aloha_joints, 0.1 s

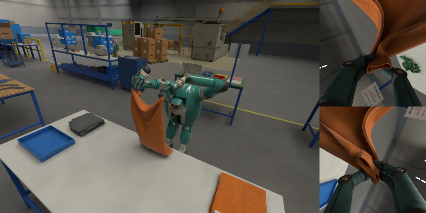R joints 101 50 -40 90 52 -76 19, 659 -100 530, 88 24 -40, 26 45 85, 0, tips 0 -4 141, 12 6 145, -12 5 145. L joints 130 63 -88 89 72 -50 33, 664 112 530, 89 -23 -40, -26 46 -85, 0, tips 0 8 145, 12 -2 145, -12 -3 148. Torso joints 471. Base. Camera 1418 522 909, -78 -44 -45, -51 86 5
[2.261, 1.100, -1.543, 1.562, 1.258, -0.873, 0.571, 0.00, 0.000, 0.008, 0.145, 0.012, -0.002, 0.145, -0.012, -0.003, 0.148, 1.758, 0.873, -0.691, 1.563, 0.908, -1.333, 0.340, 0.00, 0.000, -0.004, 0.141, 0.012, 0.006, 0.145, -0.012, 0.005, 0.145, 0.471, 0.000, 0.000, 0.000]

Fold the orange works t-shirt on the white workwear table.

[2.293, 1.127, -1.526, 1.605, 1.280, -0.917, 0.577, 0.00, 0.000, -0.022, 0.126, 0.012, 0.019, 0.133, -0.012, 0.023, 0.132, 1.785, 0.895, -0.684, 1.603, 0.936, -1.378, 0.364, 0.00, 0.000, 0.016, 0.129, 0.012, -0.013, 0.134, -0.012, -0.012, 0.134, 0.471, 0.000, 0.000, 0.000]
